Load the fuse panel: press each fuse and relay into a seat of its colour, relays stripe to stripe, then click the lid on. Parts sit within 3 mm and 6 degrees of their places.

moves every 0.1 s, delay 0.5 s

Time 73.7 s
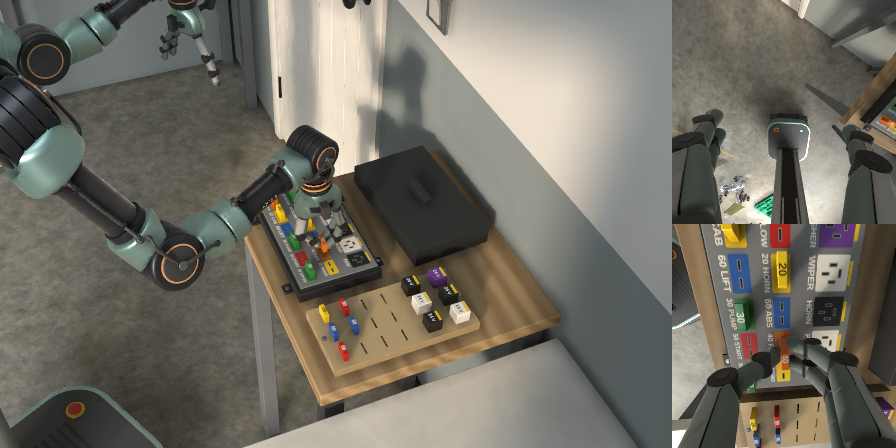C545 R497801536507600503591492541002t500491644i512510646m488509646e435750479 L426763628500600500575500434126t500575645i512426647m488426647e365725581

R498508499
R498508499
R498510499
R498512498
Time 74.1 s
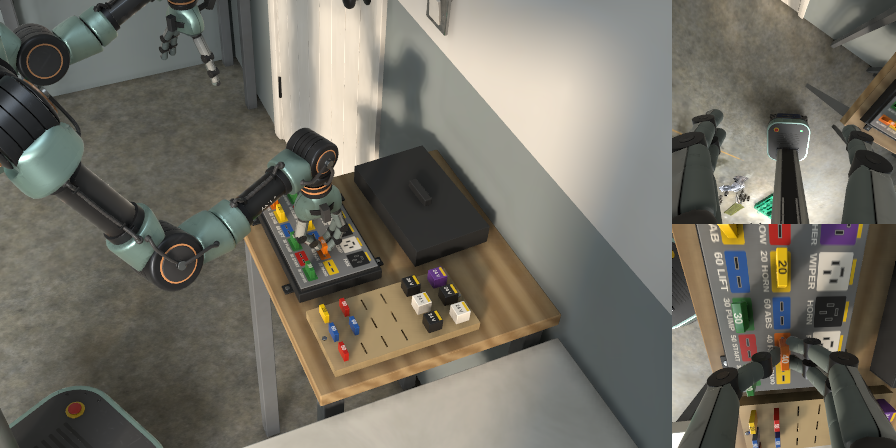C545 R496802536507600504591492541002t500491644i512510646m488509646e435750479 L426763627500600500575500434126t500575645i512426647m488426647e365725581

R498513498
R498514498
hold
R498511498
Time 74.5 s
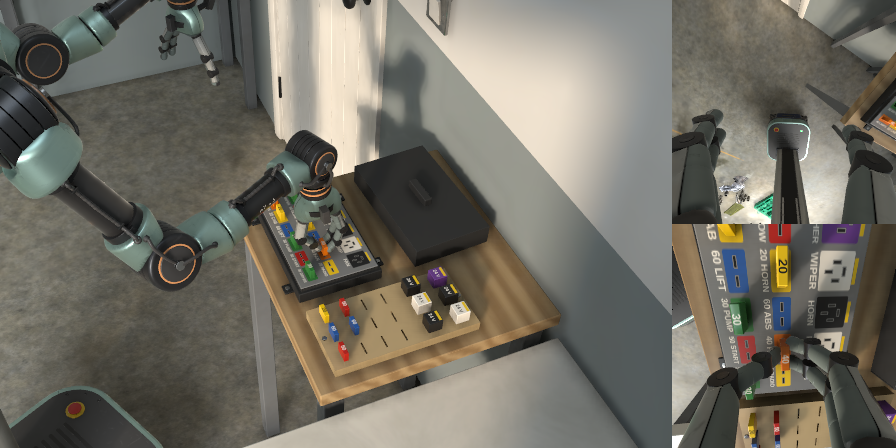C545 R496803536508600504591491541001t500491644i512510646m488509646e434750479 L426763627500600500575500434126t500575645i512426647m488426647e365725581

hold
hold
R498507499t500522488i500482492m500481491
R498503499t500499500i500499500m500499500
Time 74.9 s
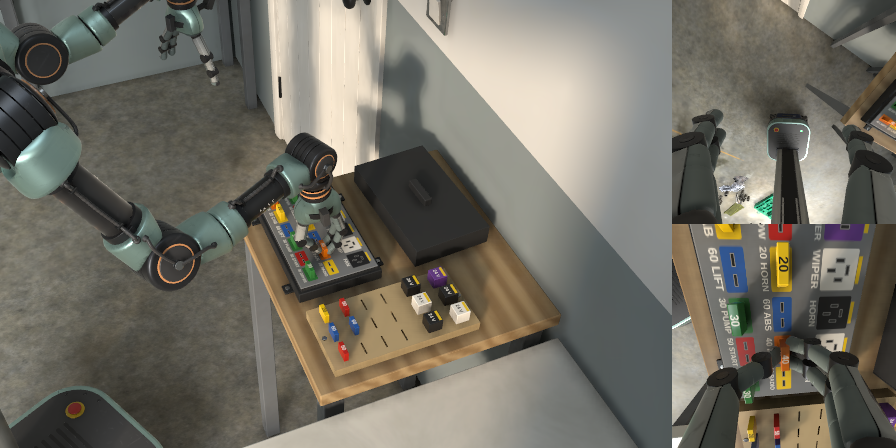C545 R496804536508600504591491541001t500491644i512510646m488509646e434750479 L426763627500600500575500434126t500575645i512426647m488426647e365725581

R499501500t500498500i500501500m500501500
R499499500t500498500i500502500m500502500
R498496499t500498500i500503500m500503500
R498491499
R499483497
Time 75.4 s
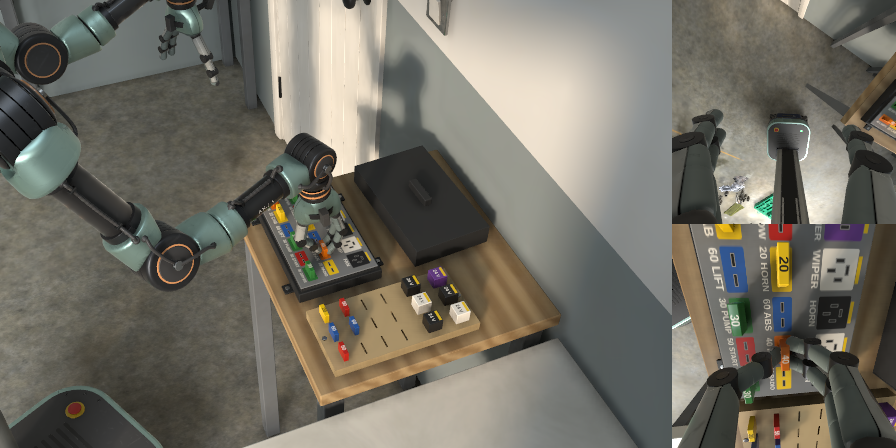C545 R496804536508600504591491541003t500490644i512511646m488510646e434750479 L426763628500600500575500434126t500575645i512426647m488426647e365725581

R501478492i500501500m500503500
R507484476500501500500t500498501i500501500
R512493459500501501500i500502500
R515498451500501501500t500497501
